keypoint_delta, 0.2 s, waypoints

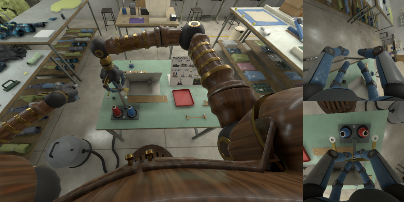R -233 557 443, 1 100 -2, -69 2 73, 22, tips 0 -21 178, 21 -4 178, -3 21 177, -22 3 178. L -593 595 449, -44 61 66, -55 -77 34, 44, tips 0 32 179, 32 0 178, 0 -32 179, -32 0 179. Base. Head -11 58. Camera 862, 0 85 52, 100 0 0

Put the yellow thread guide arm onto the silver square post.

R498500502493500508514500487t500505498i492505496m504493496r508496496 L500500500498496502503503499t500500500i500500500m500500500r500500500 B500500500 E500500
